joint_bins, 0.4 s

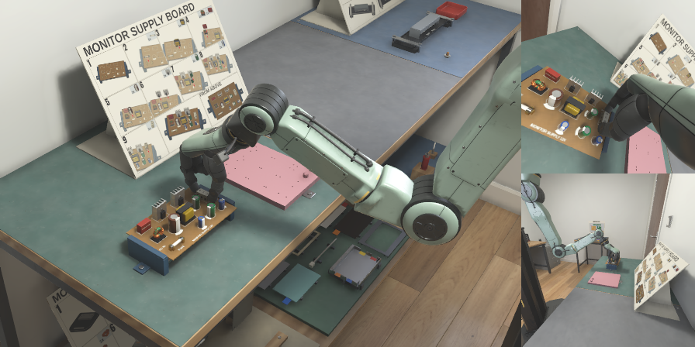R joints 12 11 109 -14 -85 19, 611 -151 64, -1 -1 -100, 82 -58 0, 15, tips 19 32 149, 20 78 150, 9 54 76, -13 52 67. Torso joints 634. Camera 479 887 876, 2 -81 -59, -100 -6 6

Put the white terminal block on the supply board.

128 128 128 128 128 128 45 128 126 128 127 133 128 128 127 135 128 125 134 128
